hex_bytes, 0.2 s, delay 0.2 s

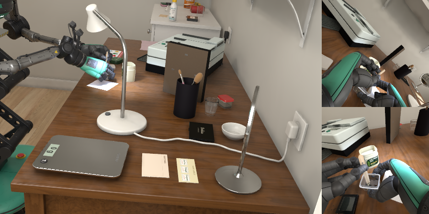R -189 510 1434, 23 70 67, 95 -2 -30, 32, tips 15 21 124, 24 67 125, 7 68 125, -10 43 56, -22 42 51. L -193 439 1453, 53 13 -84, -85 1 -53, 0, tips 15 -42 124, 23 -54 125, 7 -53 125, -11 -43 56, -22 -42 51. Base. Camera 529, 4 41 91, 100 -9 0

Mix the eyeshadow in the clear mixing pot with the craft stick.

800800800800800800D1B8008008008008008008008008008008008008008008007FA7EA80680D7EE874FFF800800800800800800800800800800800800800800800800800800
